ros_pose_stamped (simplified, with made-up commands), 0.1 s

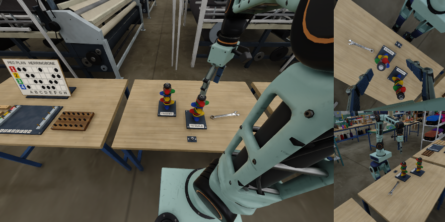R 419 -39 1207, -1 0 -100, -77 64 1, 110. Base. Camera -5 139 1542, 62 3 -78, 5 -100 0
pose: {position: {x: 0.4189, y: -0.0391, z: 1.2067}, orientation: {x: 0.425, y: -0.905, z: -0.002, w: 0.002}}
gripper: {position: 0.1101}
base: {forward: 0.0000, left: 0.0000, turn_left: 0.000}

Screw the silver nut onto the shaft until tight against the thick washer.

finished: true
